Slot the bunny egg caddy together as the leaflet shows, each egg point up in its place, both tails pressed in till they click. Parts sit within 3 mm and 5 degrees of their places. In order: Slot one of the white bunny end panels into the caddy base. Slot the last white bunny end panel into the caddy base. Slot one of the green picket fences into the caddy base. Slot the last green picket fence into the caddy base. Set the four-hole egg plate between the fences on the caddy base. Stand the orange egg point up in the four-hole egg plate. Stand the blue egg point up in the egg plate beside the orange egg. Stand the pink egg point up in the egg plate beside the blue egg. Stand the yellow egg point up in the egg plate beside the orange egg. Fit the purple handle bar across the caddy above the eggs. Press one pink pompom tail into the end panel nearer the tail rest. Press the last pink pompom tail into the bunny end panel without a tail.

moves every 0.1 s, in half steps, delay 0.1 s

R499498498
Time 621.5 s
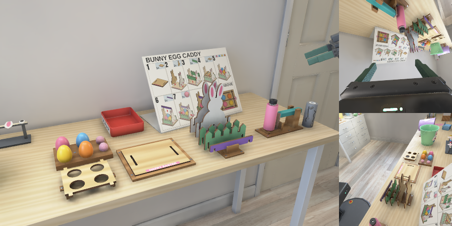C523 R618550487417547530465497407110e642473393

B501503498
B503512494
B506524489
B509535483
R495500497 B512545478
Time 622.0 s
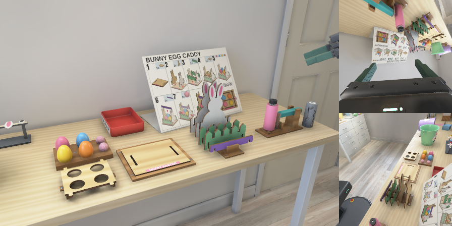C523 R615550484418547532462497407110e638472391

B514553474
B516558472
B517561470
B517562470
B517561470
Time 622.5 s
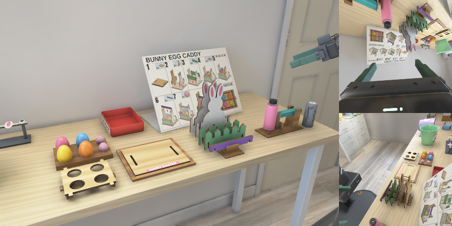C523 R600550475421547541453497412110e614472380

B516557472
B514552474
B512544478
B509535483
B506523489
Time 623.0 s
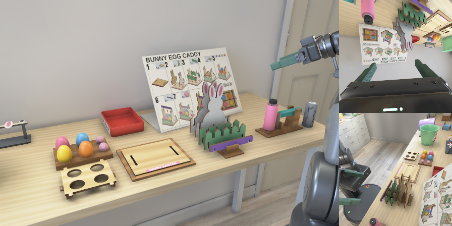C523 R584550467426547548445498417110e588473372

B503512494
hold
hold
hold
hold
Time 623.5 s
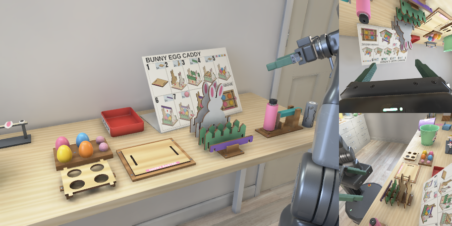C523 R582550467426547549443497418110e582473370

hold
R492498500512486492460
R484498501526470482460
R478498503536458474460
R476496503543452470460
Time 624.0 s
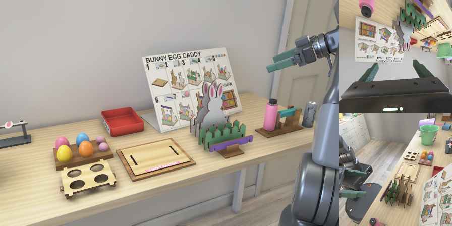C523 R579550467423548542461518409076e583473373

R474496504547448469460
R476496503547448469460
R476498503545448469460
R476498503545448469462
R476496503546448471500
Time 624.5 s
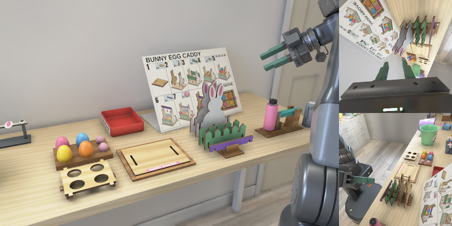C523 R573550468421555527511556418028e582474377

R478496505546446473500
R478498505545444476500
R478498505545444478500
R478494503545442482500
R480494502545440482500
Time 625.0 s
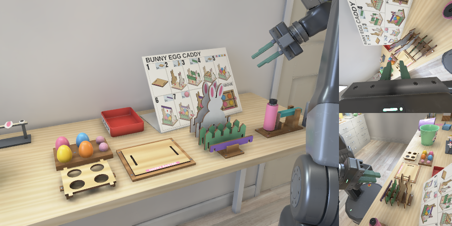C523 R568549470425564513558574467022e579476381

R480496504543440483500
R480496504543440485500
R480494504543440485500
R480494502542438487500
R480494502540438488500
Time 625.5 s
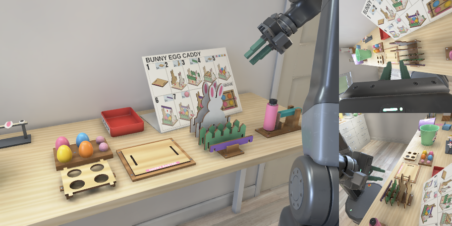C523 R563548471432573499569564534022e576477386

R480494504539436490500
R480492504539436492500
R480490504538434493500
R480490504536434493500
R480490504534434494500
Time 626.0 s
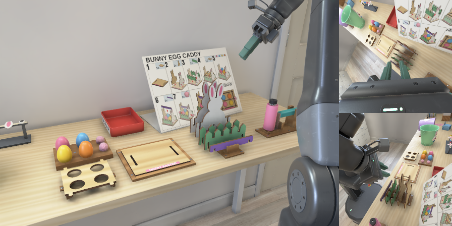C523 R557546473444582487529534590022e572479391

R482490503532432496500
R482490503532432496500
R483490505532436496500
R482490503528442496500
R488492502522456495500
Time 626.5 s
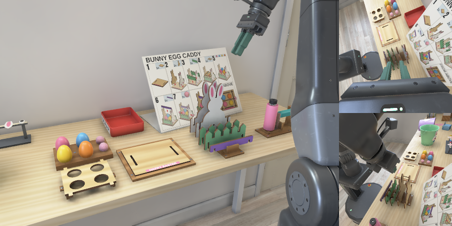C523 R553544475456588482476508597022e568480393

R492496500514472498500
R498496499506486500500
R499498498
hold
hold
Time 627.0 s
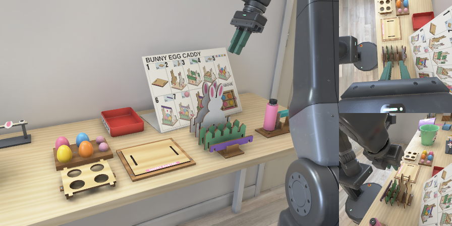C523 R551543476460590481458500591022e566481394

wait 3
R499496496
hold
R501498496
hold
hold
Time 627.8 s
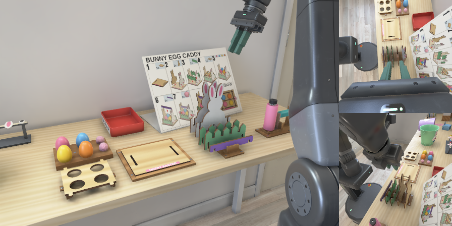C523 R551543475460590481458500591022e566480394

R499502496
R499514496e499516498
R499532496e499534498
R499546498e500544500
R499550498e500542500
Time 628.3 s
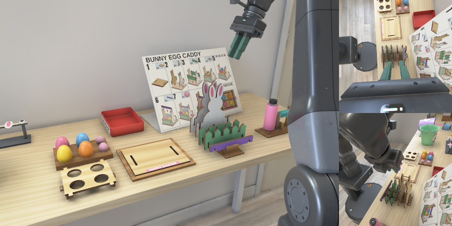C523 R551548475460590482458500591022e566484393

R501544498e500540500
R501536496e499538498
R499530498e499538498
R499520498e499534498
R499506498
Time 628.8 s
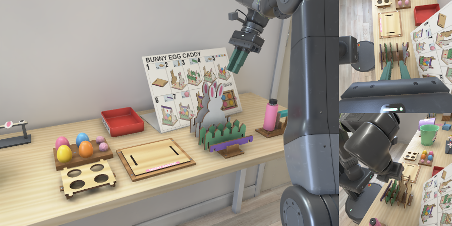C523 R551559475460590482458500591022e566495394

hold
hold
hold
hold
R487518500502498499500
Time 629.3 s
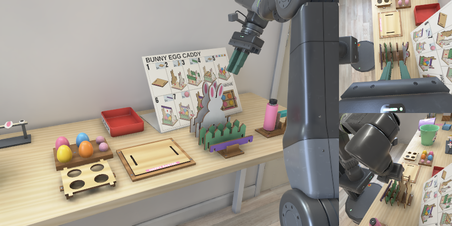C523 R551560475460590481458500591022e566497394

R475538501
R470550499
R473552494
R476552489
R477552486
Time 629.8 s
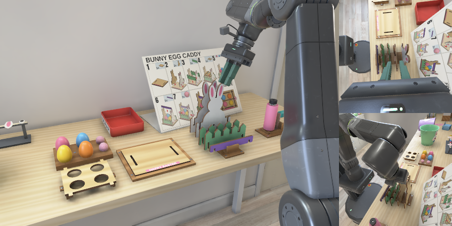C523 R545571475461590481457500591022e564498395

R477552486
R478548488
R483538491
R487526491
R494512495
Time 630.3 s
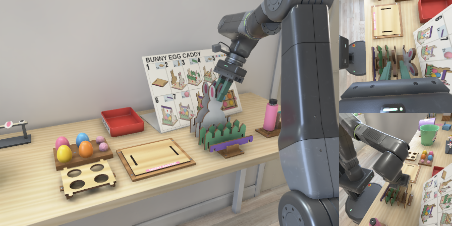C523 R540584473461590482458500591022e561498396

hold
hold
R499498498502500501478
hold
R499498496500500500500
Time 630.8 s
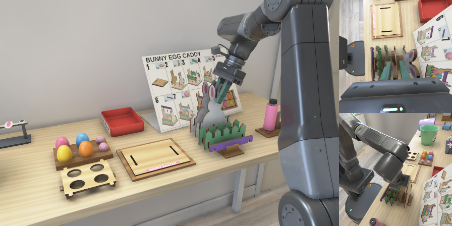C523 R539585473460590483458499591022e561499396

hold
hold
hold
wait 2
R499470498
R499438498
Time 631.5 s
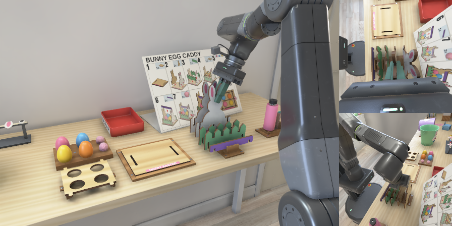C523 R539584472460590482458500591006e561498395

R489414493502506499500
R474408483502516499500
R448434468502532501500
R425468454502546501500
R413496447502554499500
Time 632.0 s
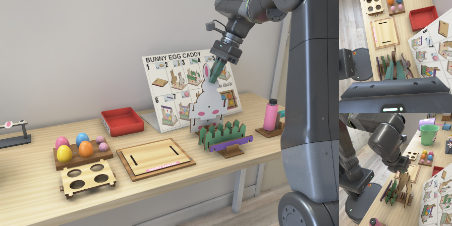C523 R531566468458590490474498597006e561493384

R410510446504556499500
R413516447504556499500
R415514447502556499500
R415514447502556501500
R415514447504556501500
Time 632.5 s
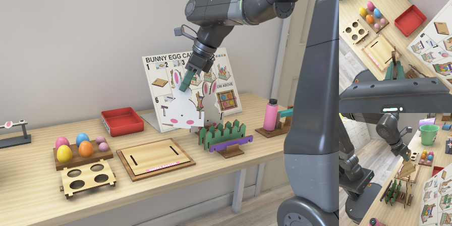C523 R507569454461591515526496596006e560487363

R416514444504556499500
R416516444502558499500
R417516446502558501500
R417516448502556501500
R419516447502554501500
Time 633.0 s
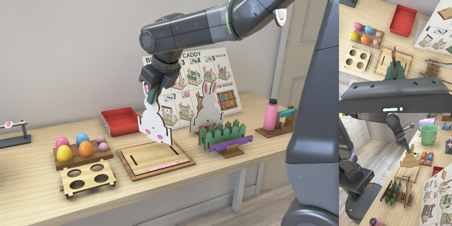C523 R484573439475590536571492570006e557486354

R428520451502552501500
R452530467502536501500
R476536482501518502500
R494532495498508501500
R501522498
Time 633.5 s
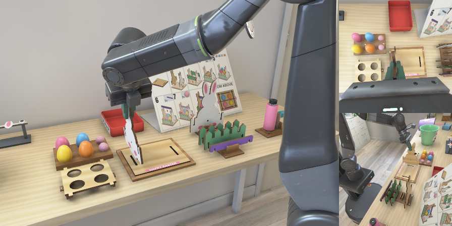C523 R470581430488589543590491543006e545489356

R502510499
hold
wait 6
R502498501
R505498503
hold
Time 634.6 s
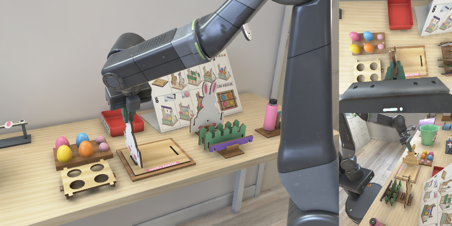C523 R470583430489590543590491542006e543489357

hold
hold
R502502499
R502504499
R502506499
R502506499
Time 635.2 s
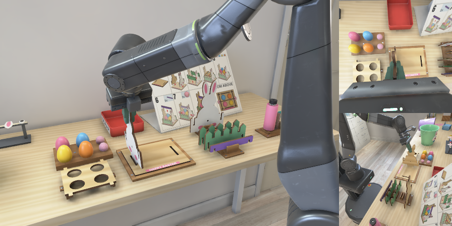C523 R470584430489590543590491542006e543489357

R500504500
R498504499
R495504497
R494504495501500502500
R494504495
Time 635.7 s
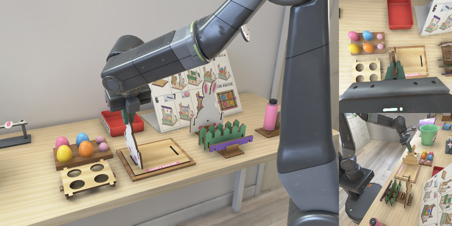C523 R469584430490589543590490542006e542490357

R495504497
R498506501
R502506501497500505500
R507508504496500507500
R510510505496500507500
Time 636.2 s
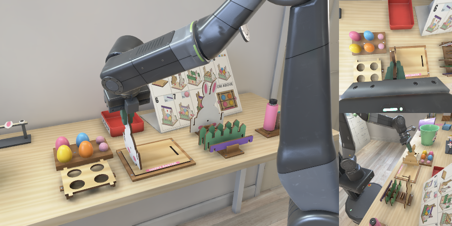C523 R469584429488589543590491542006e542490357

R510512505498500507500
R509514503498502507500
R510516505497502505500
R500500500500500500500
hold
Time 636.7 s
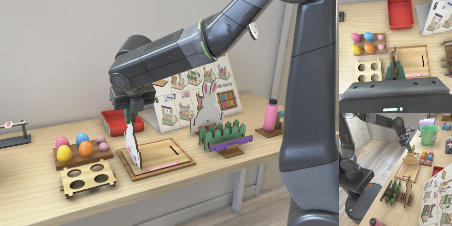C523 R471584430484590541591497542006e544489357

hold
hold
hold
hold
R502494501501500498500
R501490502501500496500
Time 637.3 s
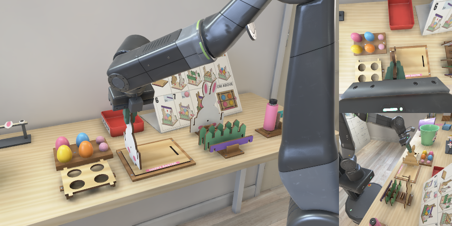C523 R470584430485590542590496542006e544489357

R500492500502500493500
R502496499502500493500
hold
hold
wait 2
R501502498
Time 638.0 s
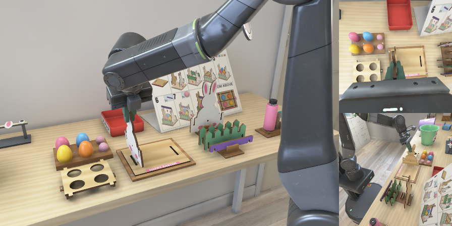C523 R470583430489590543590491542006e543489357

R501504498
R501504498
R499504498
R498502499
R495500497
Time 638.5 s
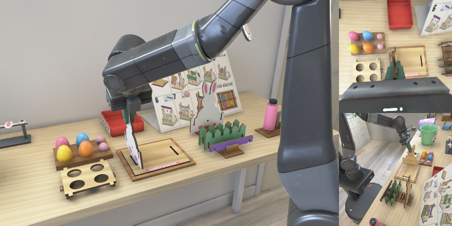C523 R470584430489590543590491542006e542489357

R495498497
R497498497
R497500497
R499500498501500502500
R504502501499500504500
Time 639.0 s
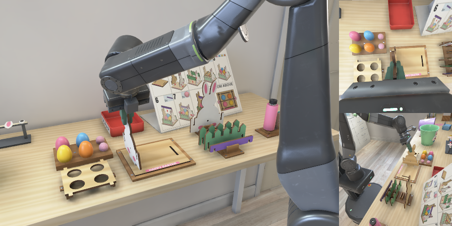C523 R468584429489590543590490542006e541490357

R509502503498500507500
R509502503498500507500
R509502503497500505500
R509504503497500505500
R511504503497500505500
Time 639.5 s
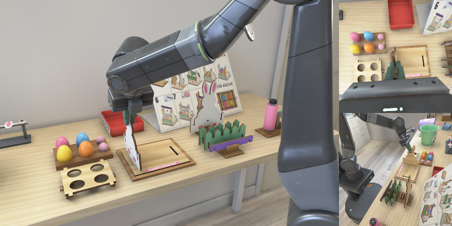C523 R470585430485590542590496542006e543489357

R511502503
R509502503499500502500
R507504502499500502500
hold
hold
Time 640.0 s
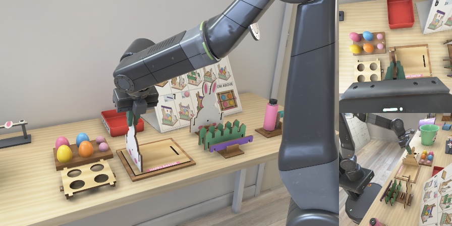C523 R472586431482590540591500543006e545489357

R502498501500500500516
hold
hold
hold
hold
hold
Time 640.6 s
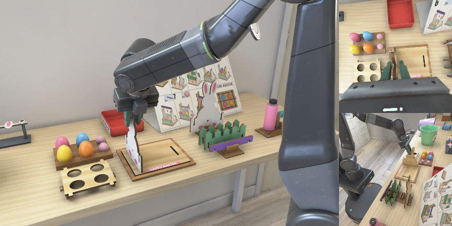C523 R472586431481590540591500542022e545489357

hold
hold
hold
hold
R508472485
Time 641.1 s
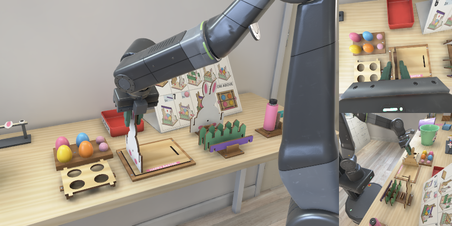C523 R472586431482590540591500542022e545489357

R515440473
R520416463
R522410464500502500500
R537422491500520500500
R552446526502538499500
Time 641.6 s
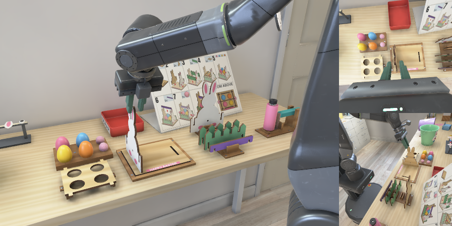C523 R476570424482590540591500542022e557486350

R559474557502550499500
R564494572502556499500
R564502579504560499500
R563504577503560497500
R563504577504560499500
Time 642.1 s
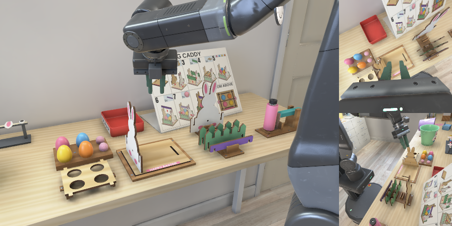C523 R491563438502589546600499497022e556486353

R563504577504560499500
R565504574504560499500
R564504572504558499500
R562502571504558499500
R562502571503558497500
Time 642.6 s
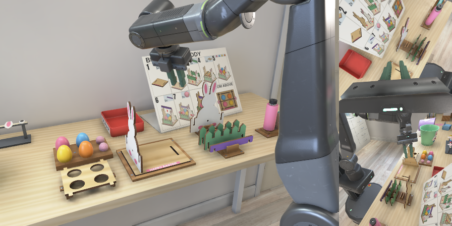C523 R508564459527588539583499444022e546490366

R558502568503556497500
R554502561504550499500
R541502544504538499500
R527500527502526499500
R512498511
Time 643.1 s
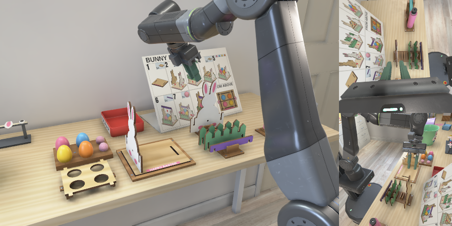C523 R523565476544587524547500412022e540497383

R505498503
hold
hold
hold
hold
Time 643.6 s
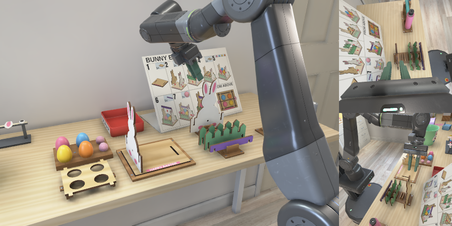C523 R524565478545587522543500410022e539498385

hold
hold
hold
R499498498
hold
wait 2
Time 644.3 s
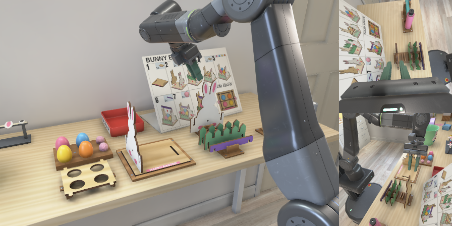C523 R524565478545587522543500410022e539498385

R512518498
R525540499500502500500
R530550503
R530552508
R530552510
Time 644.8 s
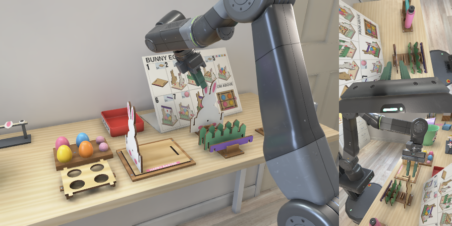C523 R529575479545586521542500409022e540498387

R528550510
R521538508
R516526505
R509512501
hold
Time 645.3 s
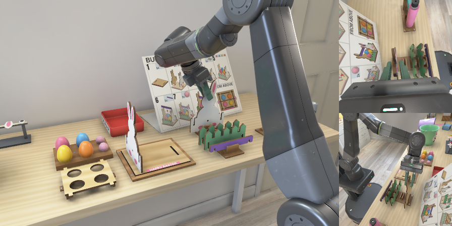C523 R535585481545587521542500409022e540500390

hold
R499498498500500500478
hold
hold
hold
hold
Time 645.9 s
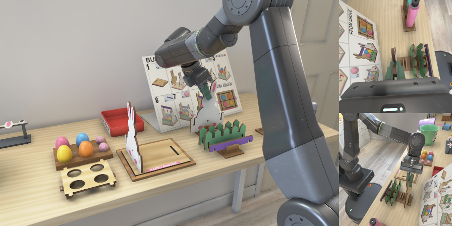C523 R534585481546586521542500409006e540500390

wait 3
R502472499
R499442498500498500500
R495422489500488500500
R486422481501476502500
R479450471501462502500
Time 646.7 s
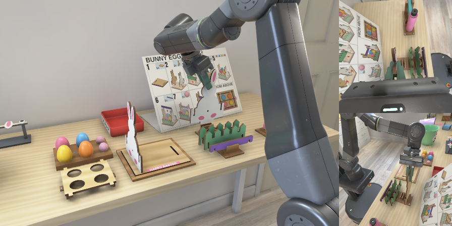C523 R533573480544587524548500412006e542498387

R472486465501450502500
R467504460501446504500
R467506460501446504500
R466508458501446504500
R466508458501446504500
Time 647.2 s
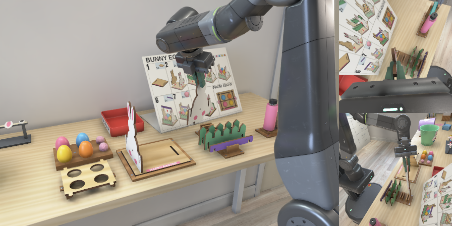C523 R525570471526587542582502443006e549490371

R466506458501446504500
R466506458501446504500
R466508456501446504500
R465508454501446504500
R467508454501446504500
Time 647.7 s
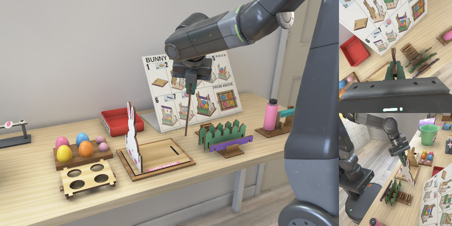C523 R514573458496587550600506497006e559486356

R467508454499446502500
R468510456499448502500
R469514459501452502500
R479524471501466502500
R489532485501482502500
